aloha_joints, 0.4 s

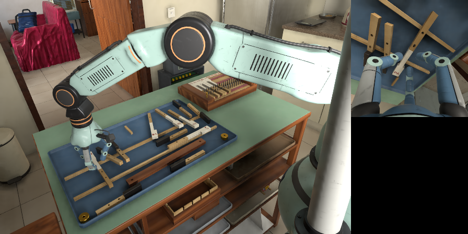R joints -42 63 52 -5 61 -47, 489 457 877, 1 -1 -100, -3 100 -1, 34, tips 0 -25 147, 21 12 146, -21 13 147. Torso joints 305. Base. Camera -159 560 1415, 70 -46 -55, -57 -82 -5
[-0.741, 1.094, 0.916, -0.091, 1.056, -0.818, 0.24, 0.000, -0.025, 0.147, 0.021, 0.012, 0.146, -0.021, 0.013, 0.147, 0.305, 0.000, 0.000, 0.000]

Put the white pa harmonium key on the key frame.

[-0.736, 1.100, 0.918, -0.080, 1.048, -0.828, 0.24, 0.000, -0.025, 0.147, 0.021, 0.012, 0.146, -0.021, 0.013, 0.147, 0.305, 0.000, 0.000, 0.000]
